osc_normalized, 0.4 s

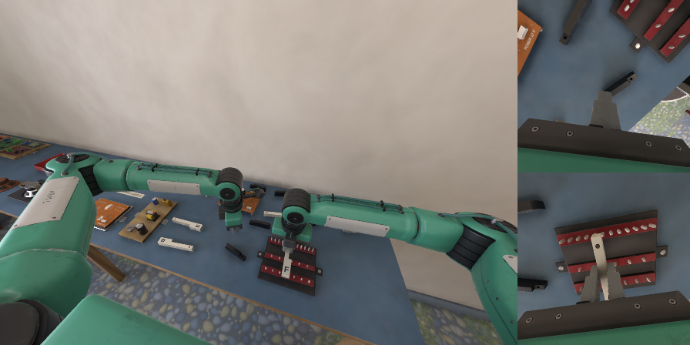R 457 18 74, 0 0 -100, 1 -100 0, 11. L 458 204 101, -1 0 -100, -90 -44 1, 0. Base. Camera 138 26 624, 76 22 -61, 28 -96 0

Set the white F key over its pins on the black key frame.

[0.026, -0.040, -0.110, -0.001, 0.001, -0.015, 0.99, 0.000, 0.000, 0.000, 0.000, 0.000, 0.000, 0.99, 0.000, 0.000, 0.000]
